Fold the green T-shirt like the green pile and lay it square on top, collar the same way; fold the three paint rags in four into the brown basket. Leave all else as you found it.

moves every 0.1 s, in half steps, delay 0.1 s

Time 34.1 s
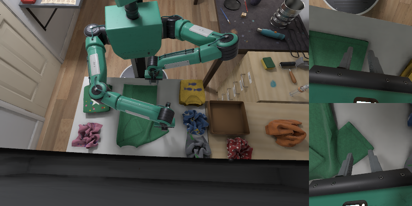C568 R513727302500600500600500496036e427679338 L498727378500600500600500496036e584638378

R495498502 L496498500
R493498501
L495498502
hold
hold
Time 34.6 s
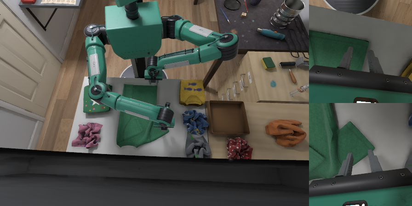C568 R512727302500600500600500496036e426679338 L497727378500600500600500496036e583638377

L499498502
R498508504 L500506500500500500503
R498524504 L502522501
R499536502500500500503 L502536501500500500493
R499538502 L503540499
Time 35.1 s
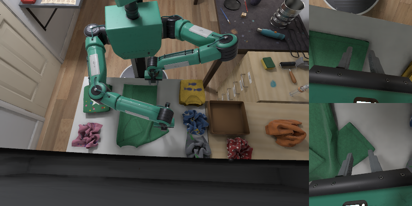C568 R512729302500600500600500496036e426681338 L498729378500600500600500496039e583640377

R498538504500498500495 L503538499498500499491
R497538503 L504538502
R497530501 L501530503
hold
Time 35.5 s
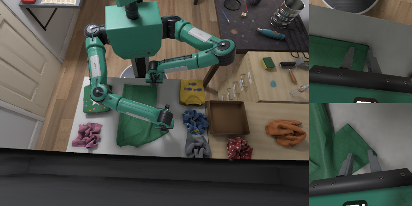C568 R512738302499600500600501497034e426685338 L499738377500600500600500496030e583645374

L500502500
R498496504
hold
hold
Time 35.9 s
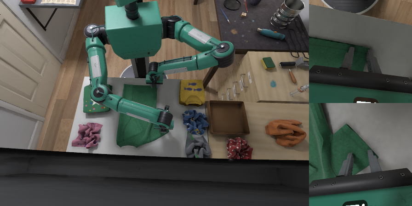C568 R512740302500600500600500497034e426686338 L499740377500600500600500496030e583647373

hold
R497500501
R497502501 L497502501
R497504501
R499504502 L499504502
